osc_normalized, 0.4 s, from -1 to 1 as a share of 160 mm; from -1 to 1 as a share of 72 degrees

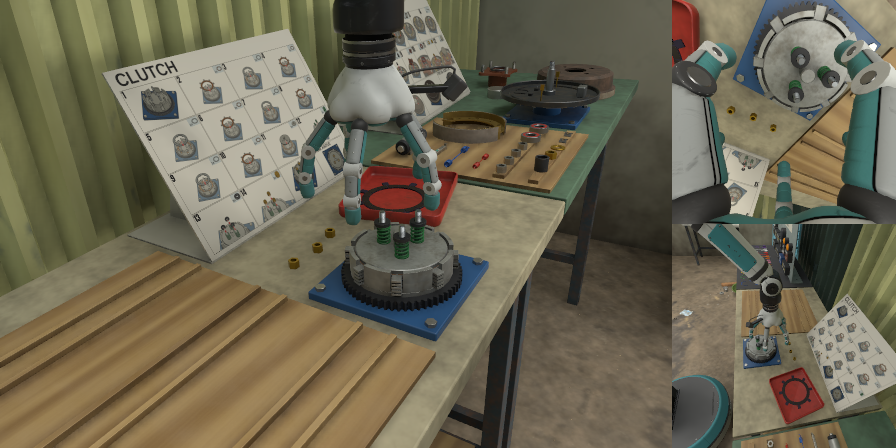R 613 -29 130, 0 0 -100, 43 90 1, 145, tips 0 -80 147, 78 -25 147, 48 66 147, -47 65 147, -79 -26 147. Camera 331 532 398, 46 -76 -45, -87 -49 -6

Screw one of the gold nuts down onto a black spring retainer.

[0.133, -0.084, -0.024, -0.001, 0.003, 0.106, -0.49, 0.000, 0.044, 0.001, -0.082, 0.024, 0.001, -0.045, -0.068, 0.001, 0.054, -0.068, 0.000, 0.082, 0.030, 0.001]
